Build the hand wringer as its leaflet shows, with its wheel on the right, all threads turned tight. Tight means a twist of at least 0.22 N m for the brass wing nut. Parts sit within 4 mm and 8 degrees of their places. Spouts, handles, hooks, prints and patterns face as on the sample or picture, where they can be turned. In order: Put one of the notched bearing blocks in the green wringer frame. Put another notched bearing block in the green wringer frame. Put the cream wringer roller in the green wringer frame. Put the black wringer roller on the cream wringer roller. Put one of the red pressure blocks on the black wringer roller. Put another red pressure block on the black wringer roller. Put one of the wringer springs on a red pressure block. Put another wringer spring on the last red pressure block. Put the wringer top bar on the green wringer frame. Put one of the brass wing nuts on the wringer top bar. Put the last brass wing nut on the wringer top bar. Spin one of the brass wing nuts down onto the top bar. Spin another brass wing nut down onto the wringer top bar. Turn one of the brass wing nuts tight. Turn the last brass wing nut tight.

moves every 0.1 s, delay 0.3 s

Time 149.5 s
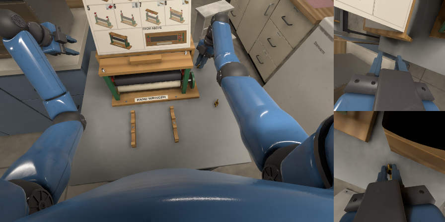C562 R546655405477595480435500576017e557597337 L404608385518579559516557419039e418620301 E493562

R503481504505502501500
R506476508511504502500
R510479513519506503500
R514483517526508504500
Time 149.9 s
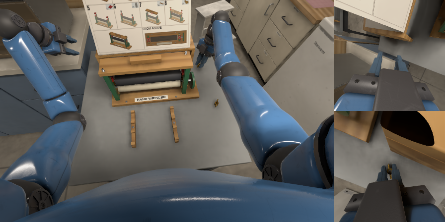C562 R546651406476595482435499576017e557599336 L404608385518579559516557419039e418620301 E493562

R516482519528510506500
R516479519528510507500
R514479517525508507500
R512482514520506506500
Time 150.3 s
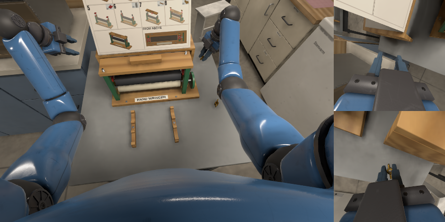C562 R550643411472596509442475578017e560611330 L404608385518579559516557419039e418620301 E493562

R508487509514505505500
R505491506509503503500
hold
hold
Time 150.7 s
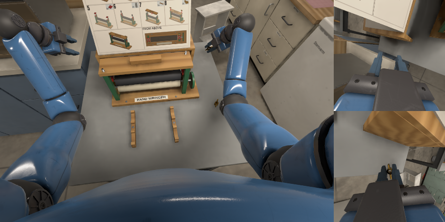C562 R556635419466582547456443569017e565621320 L404608385518579559516557419039e418620302 E493562

hold
hold
hold
R500498500
R500497500
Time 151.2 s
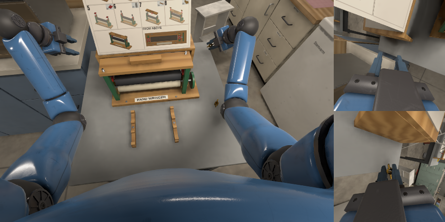C562 R557633420465577554460436565017e566623318 L404608385518579559516557419039e418620301 E493562

R500496499e500497499 L500500499e501499498
R500494499e500495499 Le502498497
R500493500e500493499 L500500500e502497496
R500492500e500492500 Le502497496
R500490500e500491500 Le502496495
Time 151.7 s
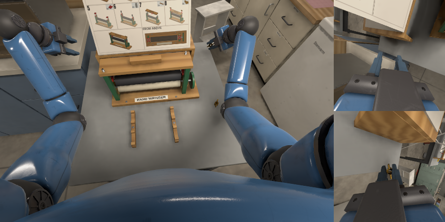C562 R557632420465577554459436566017e566623318 L404609385518579559516557419039e418621301 E493562

R500488500e500489499 Le503495495
R500487500e500488499 Le503494494
R500486499e500487499 Le503494493
R500485499e500486499 L500501499e504493493
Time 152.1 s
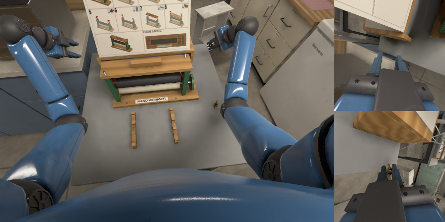C562 R557632420465577554459436566017e566622319 L404613385518579559516557419039e419622299 E493562

R500484500e500484499 Le504492492
R500483500e500483499 Le504491492
R500481500e500482499 Le504490492
R500480499e500481499 Le504489492
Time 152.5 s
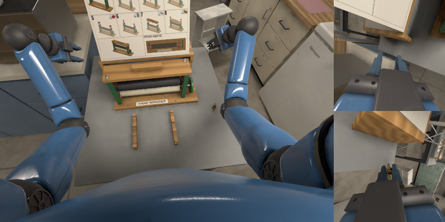C562 R557632420465577554459436565017e565623319 L404618385518579559516557419039e420625297 E493562

R500480499e500481499 Le504488491
R501480500e500480499 Le504488491
R501479500e501480500 Le504488491
R500478500e500480500 Le504487492
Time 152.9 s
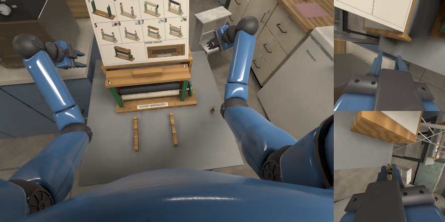C562 R557632420465577554459436565017e565623319 L404627385518579559516557419039e422629293 E493562

R500477500e500480500 Le504487492
R500477500e500480501 Le504487492
R500477500e500480501 Le504487493
R500478499e500481500 Le504486493
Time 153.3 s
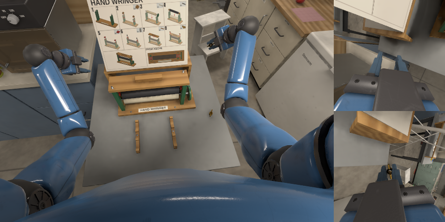C562 R557632420465577554460436565017e566623319 L404636385518579559516557419039e423632290 E493562

R500479499e500481499 Le504485493
R500480500e500480499 Le504485493
R500480500e500480500 Le503485493
R500481500e500481499 Le503485494
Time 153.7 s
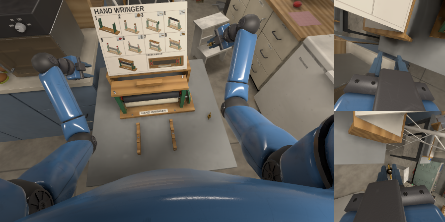C562 R557630420465577554459436565017e566622319 L404645385518579559516557419039e425634286 E493562

R500480500e500481499 Le503485494
R500480499e500481499 Le503484494
R500479499e500480499 Le503483495
R500480500e500480499 Le503483495
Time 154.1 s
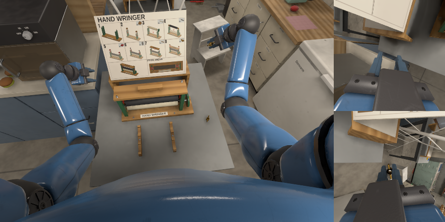C562 R557631420465577554459436565017e566623319 L404653385518579559516557419039e426637284 E493562

R500480500e500480500 Le503483495
R500480500e500481499 Le502483496
R500481500e500481499 Le502483496
R500482500e500482498 Le502483496
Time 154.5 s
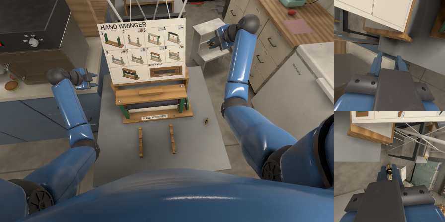C562 R557631420465577554460436565017e566623319 L404662385518579559516557419039e427639281 E493562

R500484499e500482498 Le502482497
R500485499e500483498 Le502483497
R500486500e500485499 Le501485498
R500487500e500487500 L500499500e501488499
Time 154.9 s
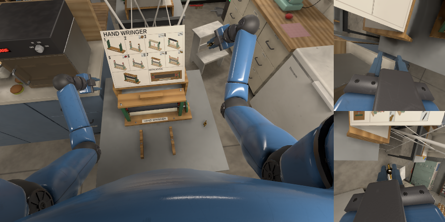C562 R557631420465577554460436565017e566623319 L404671385518579559516557419039e428640280 E493562

R500488500e500489500 L500498500e501490499
R500489500e500491500 Le501491499
R500490500e500492500 Le501492499
R500492499e500493499
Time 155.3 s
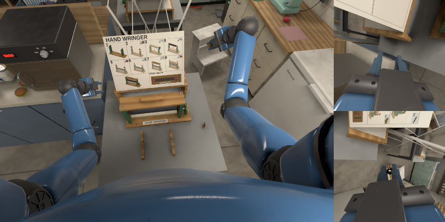C562 R557632420465577554460436566017e566623319 L404678385518579559516557419039e429640279 E493562

R500494499e500495499
R500496500e500497500
R500497500e500498500
hold
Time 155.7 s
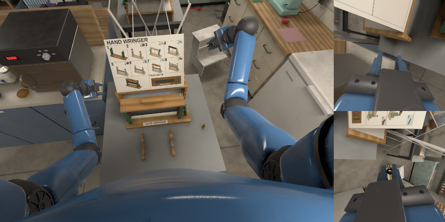C562 R557632420465577554459436566017e566623318 L404682385518579559516557419039e429640278 E493562

hold
hold
hold
B499501500
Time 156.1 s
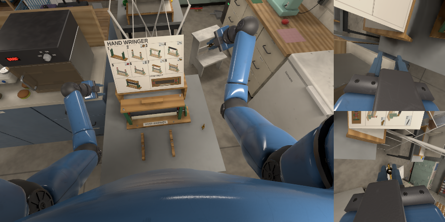C562 R557632420465577554459436565017e566623318 L404683385518579559516557419039e429640278 E493562

B492506500
B482514500
B472521500
R496493493501500500500 B467525500
B467525500
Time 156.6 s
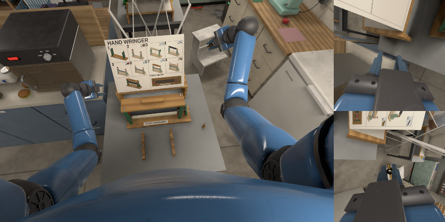C562 R557633420465577553460436566017e565623318 L404683384518579558515556419039e429640278 E493562

B473521500
B483513500
B494504500
hold
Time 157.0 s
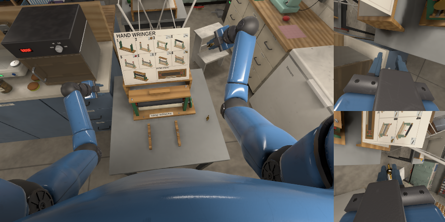C561 R557631421465577554460436565017e568623322 L405683386518579559516557419039e431640282 E493562

hold
R502502502
hold
hold
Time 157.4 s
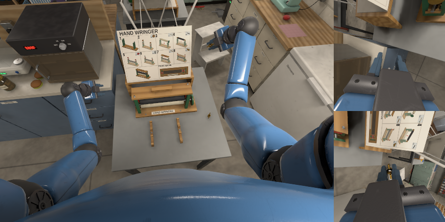C562 R557632420465577554460436565017e565623318 L404683385518579559516557419039e429640278 E493562

hold
hold
hold
hold
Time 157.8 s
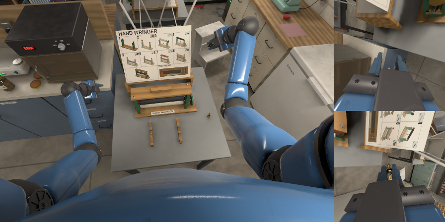C561 R557632421465577554460436565017e566623320 L405683385518579559516557419039e430640280 E493562

R496503499500500499500
R489503494499500498500
R478506488498501496500
R469509484498501495500
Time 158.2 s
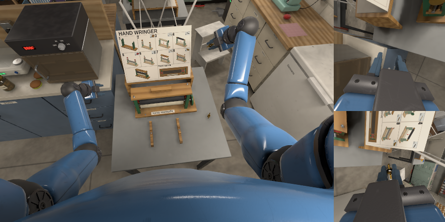C562 R557633420465577554460436566017e565623318 L404683384518579559516557419039e428640278 E493562

R461514482497501495500
R457517481496501495500
R455518480496500495500
R454517479496500496500
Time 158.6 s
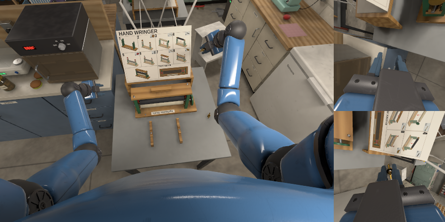C562 R544637414472581551456441568017e558628314 L404683385518579559516557419039e429640279 E493562

R454516479496500498500
R454516478495499499500
R453516478495498500500
R453516479495499501500
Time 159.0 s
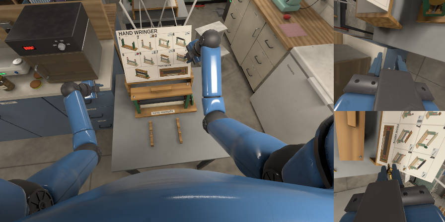C562 R526644406477585547453448571017e549632309 L404683385518579559516557419039e429640278 E493562

R453515479494499502500
R453515478494498503500
R453515478493498503500
R453515478492498502500
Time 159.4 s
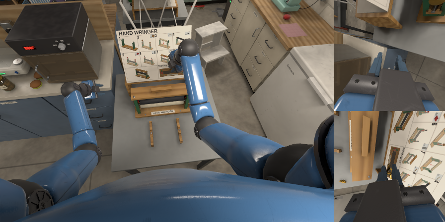C562 R503652395476589539452454575017e539635304 L404683385518579559516557419039e429640278 E493562

R453514477490498501500
R452514476488498501500
R454513477486498501500
R457513477483497500500
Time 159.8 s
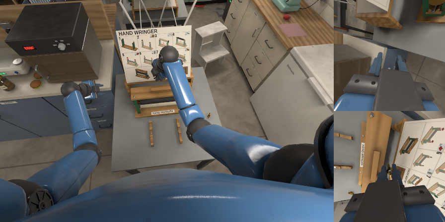C562 R485659386472592529452461578017e533634302 L404683385518579559516557419039e429640278 E493562

R462511479482497499500
R466509481483497499500
R471509483485497499500
R476510485487498500500
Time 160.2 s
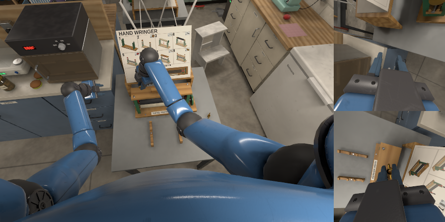C562 R463665375472596502448483584017e521625307 L404683385518579559516557419039e429640278 E493562

R486511491492499500500
R495511496497500500500
R499506499
hold
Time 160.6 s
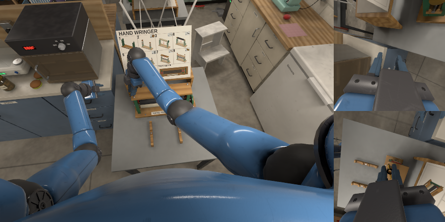C562 R453670369474595484445499584017e515617312 L405683385518579559516557419039e429640278 E493562

hold
hold
hold
hold
